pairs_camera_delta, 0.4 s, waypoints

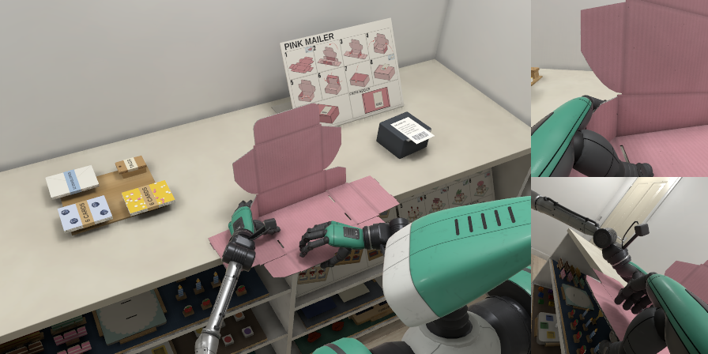R 123 203 1404, -62 55 55, -78 -51 -37, 54, tips 17 11 124, 21 79 126, 4 80 126, -12 80 122, -28 82 109. L -5 115 1491, 51 11 85, 50 77 -40, 71, tips 32 -4 125, 20 -91 125, 4 -90 125, -12 -88 122, -26 -87 110. Base. Camera 1890, 2 -75 -66

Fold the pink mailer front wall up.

R: position x=-18 y=-47 z=-13 rotation rx=-1.4 ry=+11.1 rz=+4.7 grip=-15 thumb thumb_x=-4 thumb_y=+6 thumb_z=+0 middle middle_x=+0 middle_y=+0 middle_z=+0 little little_x=+0 little_y=+1 little_z=+0 | L: position x=-1 y=+10 z=+13 rotation rx=-0.2 ry=-1.3 rz=+0.8 grip=+3 thumb thumb_x=-17 thumb_y=+3 thumb_z=+0 index index_x=+1 index_y=+1 index_z=+0 middle middle_x=+0 middle_y=-1 middle_z=+0 ring ring_x=+0 ring_y=+2 ring_z=+0 little little_x=-2 little_y=-2 little_z=-1 | base forward=+0 left=+0 turn_left=+0.0
